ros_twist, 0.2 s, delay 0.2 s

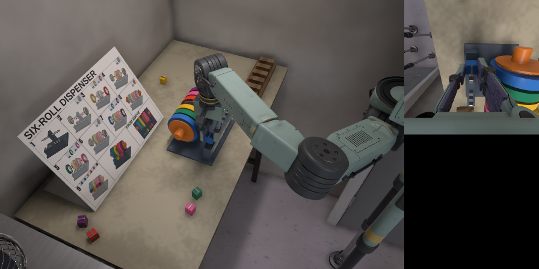R 625 247 104, 0 0 -100, 95 32 0, 23. Base. Camera 180 765 864, 45 -49 -74, -74 -67 -1

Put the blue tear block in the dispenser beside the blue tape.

twist: {linear: {x: -0.001, y: -0.001, z: -0.004}, angular: {x: 0.02, y: -0.03, z: 0.00}}
gripper: {position: 0.000}
cmd_vel: {linear: {x: 0.000, y: 0.000}, angular: {z: 0.00}}
